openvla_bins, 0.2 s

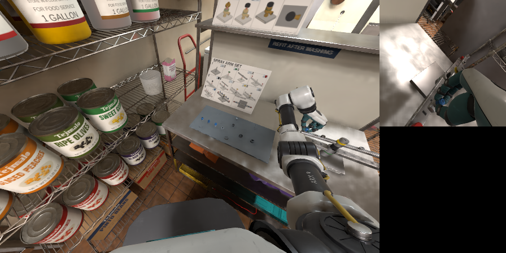R 615 11 667, 10 73 68, 94 14 -30, 4, tips 14 38 124, 25 55 125, 5 58 125, -10 43 56, -22 42 51. Base. Camera 1525, 0 -66 -75

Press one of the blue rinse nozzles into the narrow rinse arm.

128 128 128 128 128 128 0 128 128 128 128 128 128 128 128 128 128 128 128 128 128 128 128 128 128
